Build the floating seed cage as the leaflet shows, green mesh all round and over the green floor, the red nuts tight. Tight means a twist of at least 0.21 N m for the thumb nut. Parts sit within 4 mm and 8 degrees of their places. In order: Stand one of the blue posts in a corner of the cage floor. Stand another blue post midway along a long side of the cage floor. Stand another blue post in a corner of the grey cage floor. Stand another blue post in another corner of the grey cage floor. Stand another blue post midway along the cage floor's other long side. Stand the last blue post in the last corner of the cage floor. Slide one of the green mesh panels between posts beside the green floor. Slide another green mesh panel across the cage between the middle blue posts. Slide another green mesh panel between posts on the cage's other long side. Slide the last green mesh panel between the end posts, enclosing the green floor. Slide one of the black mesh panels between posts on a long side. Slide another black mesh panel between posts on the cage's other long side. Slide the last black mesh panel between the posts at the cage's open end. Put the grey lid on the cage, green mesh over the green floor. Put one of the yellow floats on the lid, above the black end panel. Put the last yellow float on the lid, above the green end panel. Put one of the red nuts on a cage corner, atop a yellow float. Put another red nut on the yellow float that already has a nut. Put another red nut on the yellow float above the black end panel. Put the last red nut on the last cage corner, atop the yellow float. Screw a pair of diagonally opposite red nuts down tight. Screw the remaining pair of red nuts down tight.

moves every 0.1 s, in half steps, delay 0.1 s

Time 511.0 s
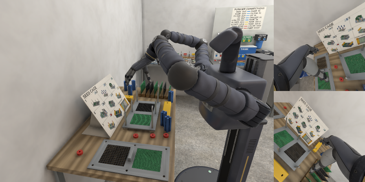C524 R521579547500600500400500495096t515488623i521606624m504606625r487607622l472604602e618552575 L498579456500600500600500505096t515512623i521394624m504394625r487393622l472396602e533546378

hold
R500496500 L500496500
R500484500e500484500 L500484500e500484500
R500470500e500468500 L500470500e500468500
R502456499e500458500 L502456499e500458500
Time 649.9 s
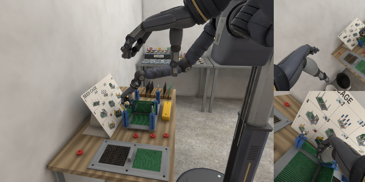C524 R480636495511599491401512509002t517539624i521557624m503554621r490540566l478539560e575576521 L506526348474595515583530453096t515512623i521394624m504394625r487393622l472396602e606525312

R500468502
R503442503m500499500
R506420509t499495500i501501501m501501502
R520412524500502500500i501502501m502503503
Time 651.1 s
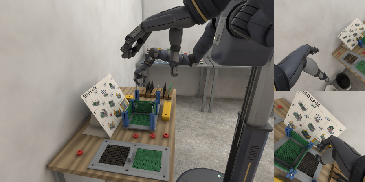C524 R504605521508599493401509515013t515533624i523561625m506561625r490540566l478539560e596574545 L506526348474595515583530453096t515512623i521394624m504394625r487393622l472396602e605525312

R571500576502506502500
R571500576502506502500
R571500576502504502500
R569500579502504502500
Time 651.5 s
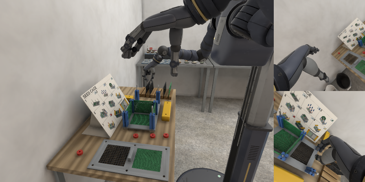C524 R519604538506600494402507519013t515533624i523561625m506561625r490540566l478539560e615568556 L506526348474595515583530453096t515512623i521394624m504394625r487393622l472396602e605525312

R569500579502504502500
R571500576502504502500
R571500576502506502500
R571502576502506502500
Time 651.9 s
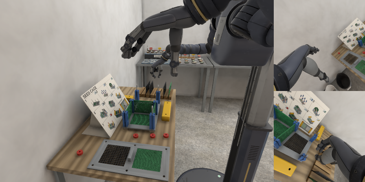C524 R535604555504600496403505522013t515533624i523561625m506561625r490540566l478539560e634556564 L506526348474595515583530453096t515512623i521394624m504394625r487393622l472396602e605525312

R571504576502504502500
R571510576502504502500
R571516576502506500500
R568528575504506499500
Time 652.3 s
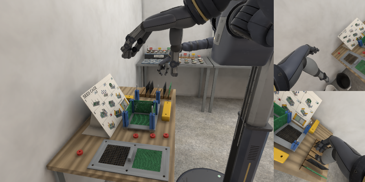C524 R550606572502600497403503525013t515533624i523561625m506561625r490540566l478539560e650544566 L506526348474595515583530453096t515512623i521394624m504394625r487393622l472396602e606525312

R565540569504504501500
R557556563502504502500
R549570552502504502500
R532578534
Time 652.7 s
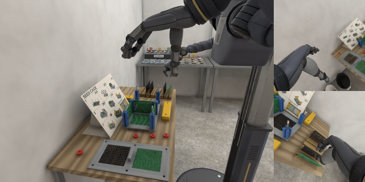C524 R563616587501600499404501529013t515533624i523561625m506561625r490540566l478539560e659540563 L506526348474595515583530453096t515512623i521394624m504394625r487393622l472396602e606525312

R519576518
R506558509
R500536502
R500516498
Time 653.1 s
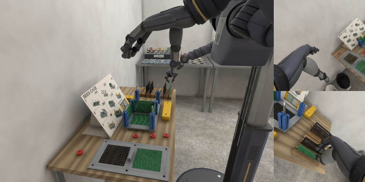C524 R567630591501600499404501529013t515533624i523561625m506561625r490540566l478539560e657544562 L506526348474595515583530453096t515512623i521394624m504394625r487393622l472396602e606525312

hold
hold
hold
hold
R500516500
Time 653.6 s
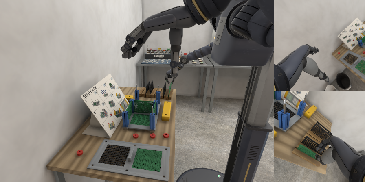C524 R567631590501600500404501529013t515533624i523561625m506561625r490540566l478539560e656545562 L506526348474595515583530453096t515512623i521394624m504394625r487393622l472396602e606525312

R498530500
R498534500
R498530500
R500520500
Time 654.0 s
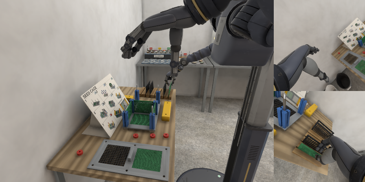C524 R567636590501600500404501529013t515533624i523561625m506561625r490540566l478539560e654548561 L506526348474595515583530453096t515512623i521394624m504394625r487393622l472396602e606525312

hold
hold
hold
Rt502512498i498491497m498492496
hold
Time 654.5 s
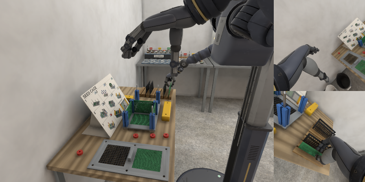C524 R567639590501600500404501529013t515533624i523561625m506561625r490540566l478539560e653549561 L506526348474595515583530453096t515512623i521394624m504394625r487393622l472396602e606525312

Rt502512498i498491497m499492496
Rt502513496i499492496m500492495
Rt502515495i499492496
Rt502516494i499492496
Ri499492496
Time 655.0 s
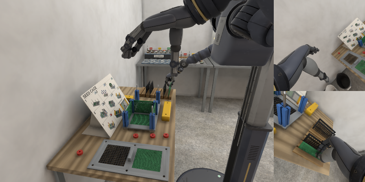C524 R567639590501600500404501529000t516541624i521555623m504554621r490540566l478539560e653549561 L506526348474595515583530453096t515512623i521394624m504394625r487393622l472396602e606525312

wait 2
Re505514487
Re509536467
Re508550453
Re505552448
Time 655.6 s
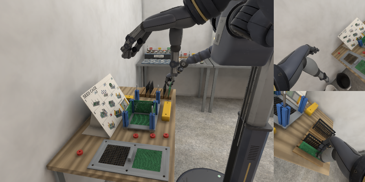C524 R567639590501600500404501529000t516541624i521555623m504554621r490540566l478539560e654553558 L506526348474595515583530453096t515512623i521394624m504394625r487393622l472396602e605525312

Re498552445
Re491554445
R500500500e489544451
Re494524473
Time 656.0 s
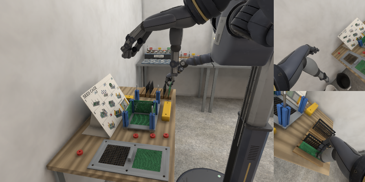C524 R567639590501600499404501529000t516541624i521555623m504554621r490540566l478539560e653564546 L506526348474595515583530453096t515512623i521394624m504394625r487393622l472396602e606525312

hold
hold
hold
R500484500
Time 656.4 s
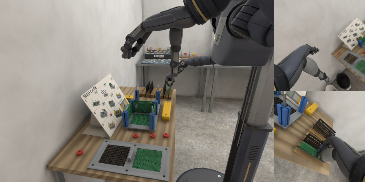C524 R567639590501600500404501529000t516541624i521555623m504554621r490540566l478539560e653567543 L506526348474595515583530453096t515512623i521394624m504394625r487393622l472396602e606525312

R500466500
R500452500
R500442500
R500424500
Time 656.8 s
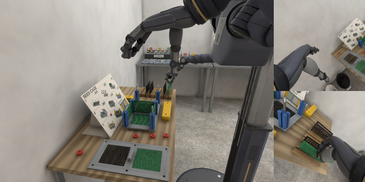C524 R567631590501600500404501529000t516541624i521555623m504554621r490540566l478539560e655565544 L506526348474595515583530453096t515512623i521394624m504394625r487393622l472396602e605525312

R500408500
R500398500
R499394496
R491396486500494498500
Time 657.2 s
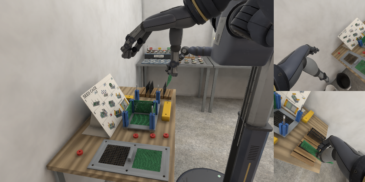C524 R567610590501600500404501529000t516541624i521555623m504553621r490540566l478539560e659559547 L506526348474595515583530453096t515512623i521394624m504394625r487393622l472396602e605525312

R483402471498486498500
R471416453498478498500
R461434437498470498500
R455452428500466498500
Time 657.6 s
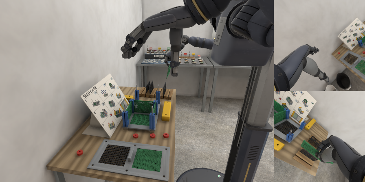C524 R562590582502600499401502517000t516541624i521555623m504553621r490540566l478539560e660553553 L506526348474595515583530453096t515512623i521394624m504394625r487393622l472396602e605525312

R454466422500464498500
R453478418498462498500
R450486417498462498500
R448492417498464498500
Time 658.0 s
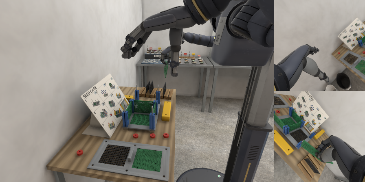C524 R552584565504600500401504489000t516541624i521555623m504553621r490540566l478539560e653548562 L506526348474595515583530453096t515512623i521394624m504394625r487393622l472396602e605525312

R448496415498464498500
R450500415498464498500
R450500417498464498500e422482534
R450500417498464498500e413512516
